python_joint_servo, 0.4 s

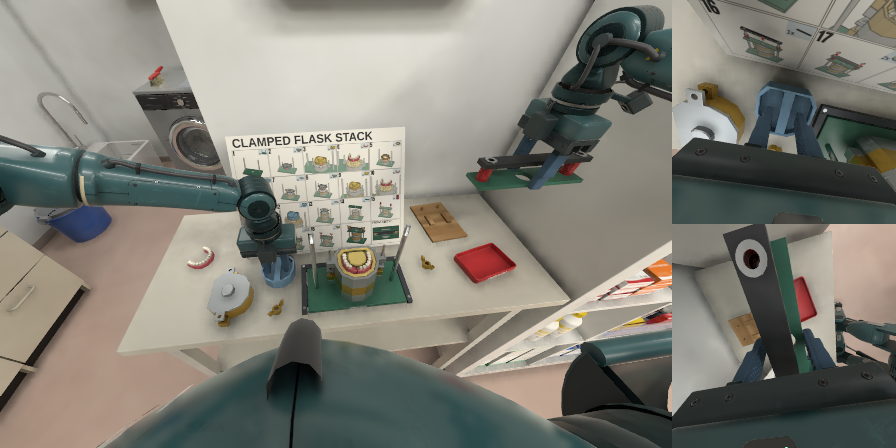R joints 119 69 -107 91 -81 100 -68, 448 -426 245, 0 -1 -100, -100 1 0, 52. L joints 99 25 -119 101 93 -64 73, 434 90 40, 0 0 -100, -1 -100 0, 30. Torso joints 421. Base. Head -7 46. Camera 111 -11 500, 69 -9 -72, -12 -99 0
right.servo_j([2.071, 1.211, -1.874, 1.596, -1.407, 1.738, -1.185])
right.gripper.move(0.052)
left.servo_j([1.719, 0.429, -2.075, 1.759, 1.632, -1.116, 1.271])
left.gripper.move(0.030)
torso.move(0.421)
base.move(0.000, 0.000, 0.000)
head.move(-0.124, 0.797)

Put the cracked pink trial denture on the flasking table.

right.servo_j([2.074, 1.211, -1.871, 1.599, -1.406, 1.742, -1.182])
right.gripper.move(0.040)
left.servo_j([1.874, 0.450, -1.978, 1.810, 1.783, -1.253, 1.260])
left.gripper.move(0.070)
torso.move(0.423)
head.move(-0.121, 0.797)
